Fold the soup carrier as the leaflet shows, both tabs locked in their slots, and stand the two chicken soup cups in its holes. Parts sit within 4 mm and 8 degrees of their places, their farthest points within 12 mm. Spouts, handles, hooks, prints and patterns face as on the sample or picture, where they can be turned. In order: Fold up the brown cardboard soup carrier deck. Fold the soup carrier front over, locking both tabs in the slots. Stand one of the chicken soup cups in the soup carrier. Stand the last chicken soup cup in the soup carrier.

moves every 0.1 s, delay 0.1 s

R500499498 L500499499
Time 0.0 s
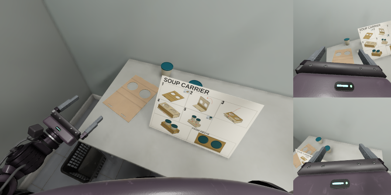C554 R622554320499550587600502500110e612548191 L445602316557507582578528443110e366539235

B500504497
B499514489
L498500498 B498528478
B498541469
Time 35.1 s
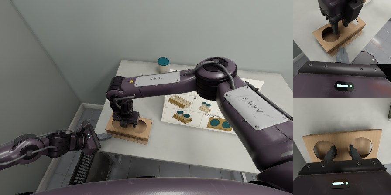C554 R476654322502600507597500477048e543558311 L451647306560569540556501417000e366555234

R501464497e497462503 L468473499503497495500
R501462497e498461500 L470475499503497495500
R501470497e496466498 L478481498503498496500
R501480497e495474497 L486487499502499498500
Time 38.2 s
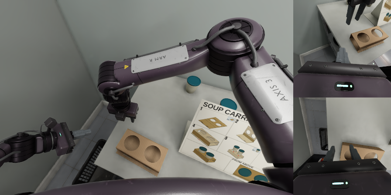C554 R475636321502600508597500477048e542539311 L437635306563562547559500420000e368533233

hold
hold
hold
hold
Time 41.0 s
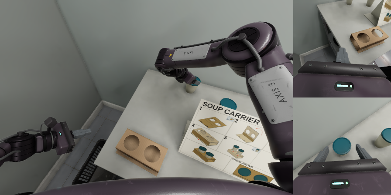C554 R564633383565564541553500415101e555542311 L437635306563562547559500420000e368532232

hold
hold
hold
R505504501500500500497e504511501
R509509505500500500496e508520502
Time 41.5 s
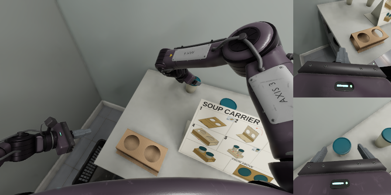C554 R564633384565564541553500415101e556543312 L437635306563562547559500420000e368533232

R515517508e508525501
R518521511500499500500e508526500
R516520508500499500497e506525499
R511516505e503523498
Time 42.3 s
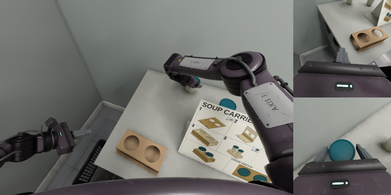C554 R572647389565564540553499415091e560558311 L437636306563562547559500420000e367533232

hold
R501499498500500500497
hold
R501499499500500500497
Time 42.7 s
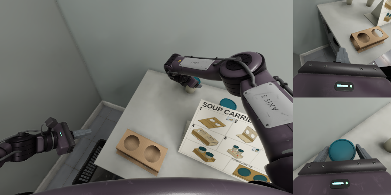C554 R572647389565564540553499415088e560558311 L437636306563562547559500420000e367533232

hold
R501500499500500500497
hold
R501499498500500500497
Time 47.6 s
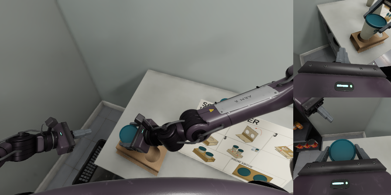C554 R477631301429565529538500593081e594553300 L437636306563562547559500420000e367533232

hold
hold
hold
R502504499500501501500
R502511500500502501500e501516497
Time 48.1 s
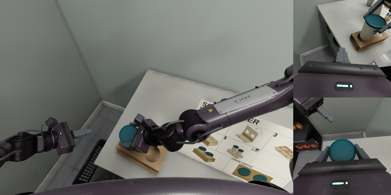C554 R476631301429564529538500593081e594555300 L437636306563562547559500420000e367533232

R502519500500504500500e500526496
R502525500500506500500
R502524499500505500500
R502519499500503500500e498519496
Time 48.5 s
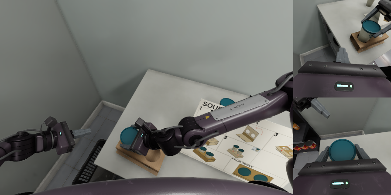C554 R477640301431565534544500590081e593564299 L437635306563562547559500420000e367533232

R501511499e502517493
R501505499e503511494
R502502499
hold
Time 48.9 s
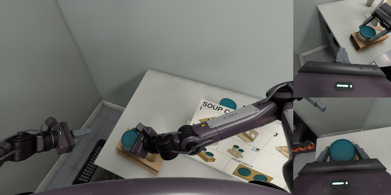C554 R477646301432564535546500589081e594570297 L437635306563562547559500420000e367533232

hold
hold
R501499499500500500516
hold
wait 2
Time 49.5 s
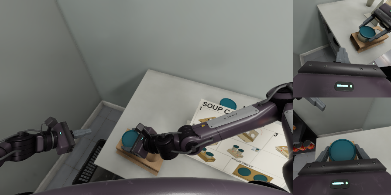C554 R477646302432565535546500589089e594570297 L437635306563562547559500420000e367533232

hold
hold
hold
hold
R503492497
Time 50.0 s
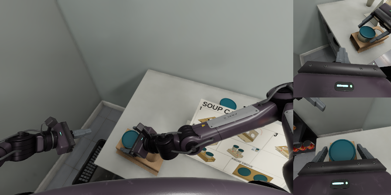C554 R477645301432565535546500589097e594570297 L437636306563562547559500420000e367533232

R507483497
R512473501
R516469507
R517478522497503500500
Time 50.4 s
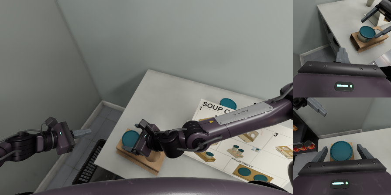C554 R482634304432565535546500589097e601562294 L437635306563562547559500420000e367533233

R517492536493507499500
R516498543487511498500e499480503
R516500544483515496500e492481509
R516499544482518495500e487485511
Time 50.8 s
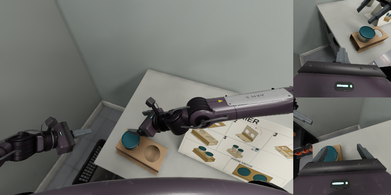C554 R490633323442575532563516576097e602554294 L437635306563562547559500420000e367533232

R516499543482520496500e486486512
R517499542483521496500
R518499542484521495500
R517499542485522494500
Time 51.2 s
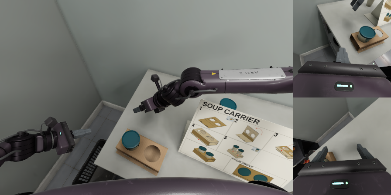C554 R496633340455585528582527551097e595549299 L437635306563562547559500420000e367533232

R517499543486523494500
R520499541487523494500
R524499539488523494500
R529499535490523493500
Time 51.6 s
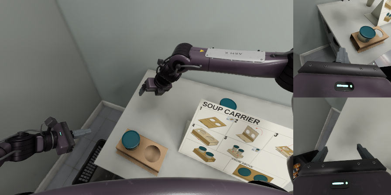C554 R505633359472593522596526513097e585547305 L437635306563562547559500420000e368533232

R535499531491524492504
R541499523492524492500
R545500514493524492500
R548500505494525492500e499496500
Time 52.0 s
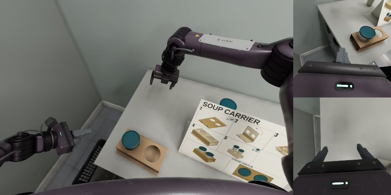C554 R522633370491598516596513474101e579546307 L437635306563562547559500420000e368533232

R549500497495525491500e501491499
R549500490497524491500e503485498
R548500485498524491500e504482497
R547501483498525490500e503486497
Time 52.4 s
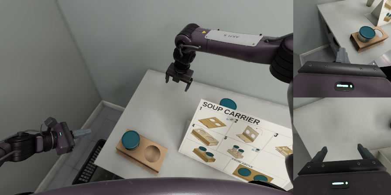C554 R546633365512599509576497435101e582540306 L437635306563562547559500420000e367532232

R546501482499525490500e504491497
R546501482500524489500e503491497
R547501481502524489500e505494497
R546500482503524489500e504494497
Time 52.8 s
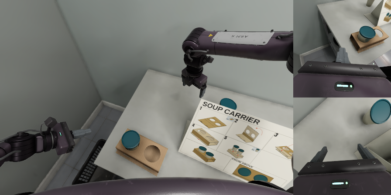C554 R567634358530595503545488411101e585535303 L437635306563562547559500420000e368533232

R546500482504524488500e503494497
R546499482505523488500e505498497
R546499482506523488500
R546500481507523487500
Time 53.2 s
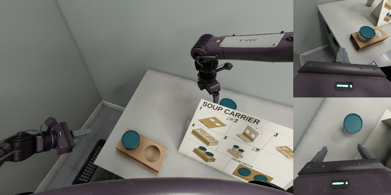C554 R584633351545589497513490401101e589534301 L437635306563562547559500420000e368533232

R543501482507521487500
R533500486506515490500
R522499491504510494500e500500500
R511499495502505497500e496498502
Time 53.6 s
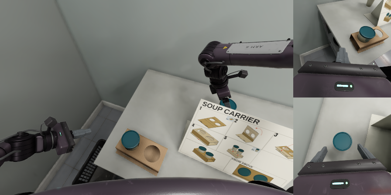C554 R599634345556582492487499401101e592535300 L437635306563562547559500420000e367532232

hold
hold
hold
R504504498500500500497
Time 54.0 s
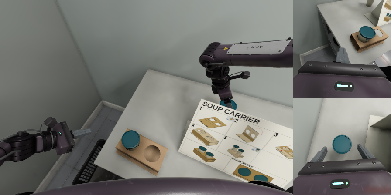C554 R600634345557582492486500401101e591535300 L437635306563562547559500420000e367532232

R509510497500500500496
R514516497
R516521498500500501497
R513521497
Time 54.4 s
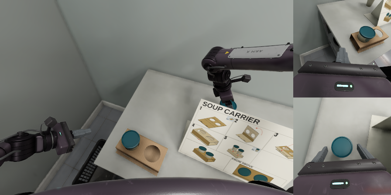C554 R605641344557582491486499401094e593539300 L437635306563562547559500420000e367532232

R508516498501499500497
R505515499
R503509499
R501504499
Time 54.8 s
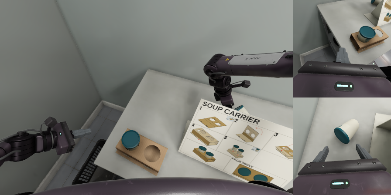C554 R607647344557582492487500401091e593542300 L437635306563562547559500420000e367532232

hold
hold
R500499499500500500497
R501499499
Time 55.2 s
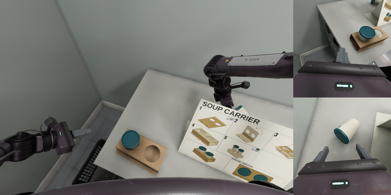C554 R607647344557582492487500401091e593542300 L437635306563562547559500420000e367532232

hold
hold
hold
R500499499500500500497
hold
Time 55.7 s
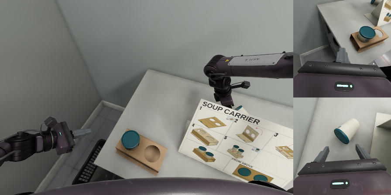C554 R607647344557582492487500401085e593542300 L437635306563562547559500420000e367532232

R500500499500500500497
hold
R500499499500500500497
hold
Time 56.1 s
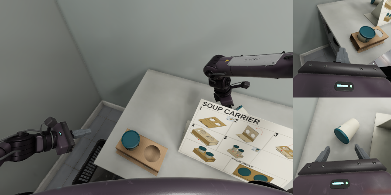C554 R607647344557582492487500401079e593542300 L437635306563562547559500420000e367532232

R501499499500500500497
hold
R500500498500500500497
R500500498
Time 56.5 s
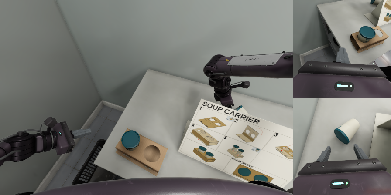C554 R607647344557582492487499401073e593542300 L437635306563562547559500420000e367532232

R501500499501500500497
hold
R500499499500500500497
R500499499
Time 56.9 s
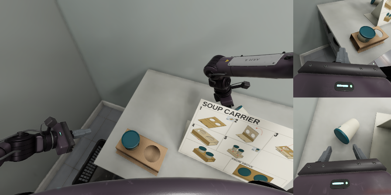C554 R607647344557582492487500401067e593542300 L437635306563562547559500420000e367532232

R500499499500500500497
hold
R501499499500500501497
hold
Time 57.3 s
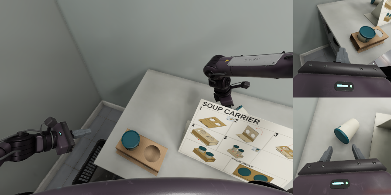C554 R607647344557582492487500401061e594542300 L437635306563562547559500420000e367532232

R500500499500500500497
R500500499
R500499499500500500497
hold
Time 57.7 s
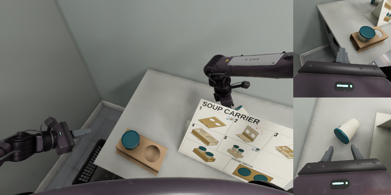C554 R607647344557582492487500401055e593542300 L437635306563562547559500420000e367532232

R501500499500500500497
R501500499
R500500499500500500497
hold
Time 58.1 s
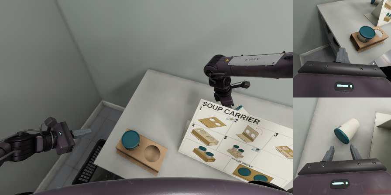C554 R607647344557582492487499401049e593542300 L437635306563562547559500420000e367532232

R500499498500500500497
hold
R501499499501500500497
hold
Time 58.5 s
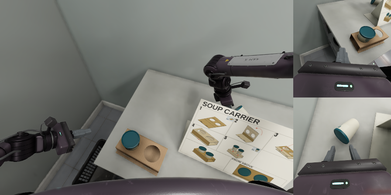C554 R607647344557582492487500401043e594542300 L437635306563562547559500420000e367532232

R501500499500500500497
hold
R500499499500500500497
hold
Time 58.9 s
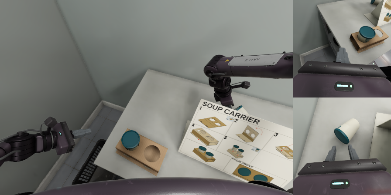C554 R607647344557582492487500401037e593542300 L437635306563562547559500420000e367532232

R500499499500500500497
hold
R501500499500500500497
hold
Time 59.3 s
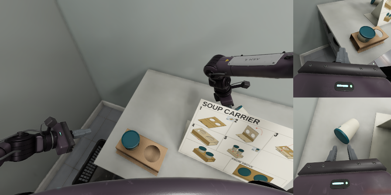C554 R607647344557582492487500401031e593542300 L437635306563562547559500420000e367532232

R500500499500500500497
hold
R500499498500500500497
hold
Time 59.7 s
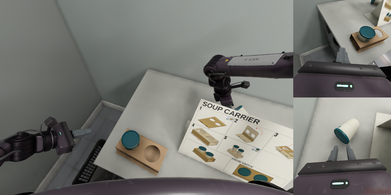C554 R607647344557582492487499401025e593542300 L437635306563562547559500420000e367532232

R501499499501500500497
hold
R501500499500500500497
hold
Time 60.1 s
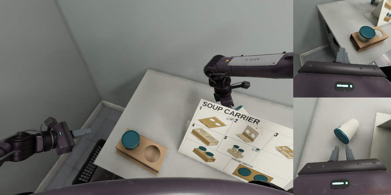C554 R607647344557582492487500401019e593542300 L437635306563562547559500420000e367532232

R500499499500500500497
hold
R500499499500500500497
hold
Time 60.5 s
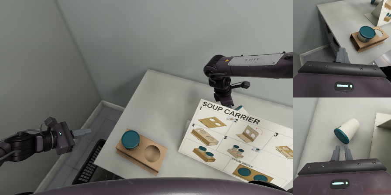C554 R607647344557582492487500401013e593542300 L437635306563562547559500420000e367532232

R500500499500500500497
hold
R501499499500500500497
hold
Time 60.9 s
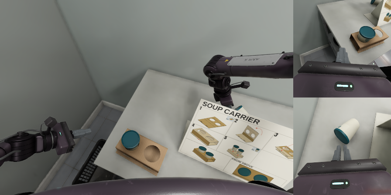C554 R607647344557582492487500401003e593542300 L437635306563562547559500420000e367532232

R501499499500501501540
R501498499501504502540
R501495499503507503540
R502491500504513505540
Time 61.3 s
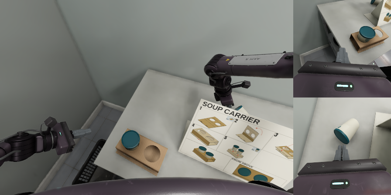C554 R607646344555583490482500402002e595542299 L437635306563562547559500420000e367532232

R504489501504518506540
R507491501504521506540e500499500
R510495501503522506540
R512497501503522505540
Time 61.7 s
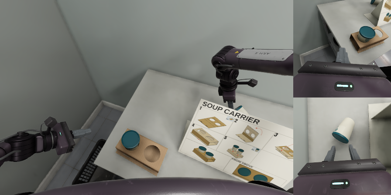C554 R610643345544588482455504411058e596542298 L437635306563562547559500420000e367533232

R513499500502522504540
R513499500501522504528
R511499500501520504500
R509499500500516502500
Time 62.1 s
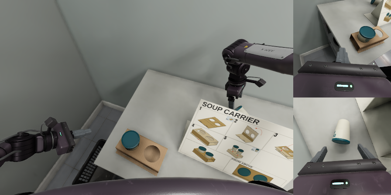C554 R616642345528591470425501434108e594547300 L437636306563562547559500420000e367533232

R506499499499510501500
R502499499500505501500
hold
hold
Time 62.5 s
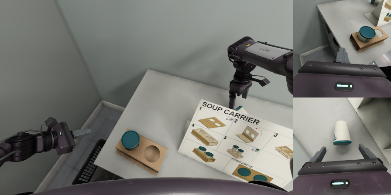C554 R617642346523592467419500442108e591549301 L437636306563562547559500420000e367533232

hold
R500499498
R501502497
R502506496
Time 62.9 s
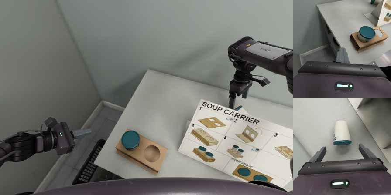C554 R617642346523592468419500442108e592549301 L437635306563562547559500420000e367533232

R502513494
R503521492
R504525491499500499500e494514503
R505524491e493514503
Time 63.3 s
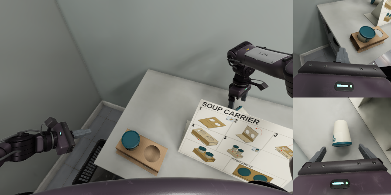C554 R619650343524591467419500442108e591552301 L437634306563562547559500420000e367532232

R504519493500500500490
R504515493
R503512493
R502507495
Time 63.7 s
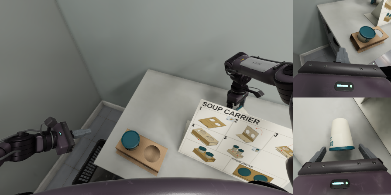C554 R620658341524591467419500442099e591557301 L437635306563562547559500420000e367532232

R501504497
hold
hold
hold
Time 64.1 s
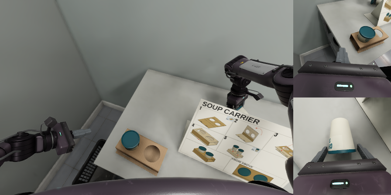C554 R621660340524591467419500442098e591558301 L437635306563562547559500420000e367532232

hold
hold
R499499498
hold
hold
R500499498
hold
R500499498500500500497
R500499498500500500496
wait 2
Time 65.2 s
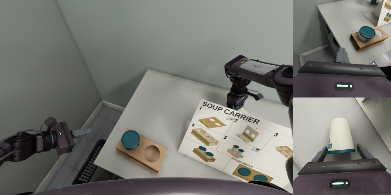C554 R621660340524591467419500442094e592558301 L437635306563562547559500420000e367532232

R500499498500500500497
hold
R500499499500500500497
hold
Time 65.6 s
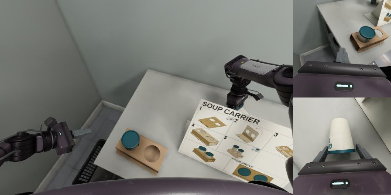C554 R621660340524591467419500442088e591558301 L437635306563562547559500420000e367532232

R499499498500500500497
hold
R500499498501500500497
hold
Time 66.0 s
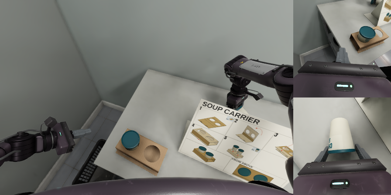C554 R620660340524591467419500442082e592558300 L437635306563562547559500420000e367532232

R501499499500500500497
R500499499
hold
hold
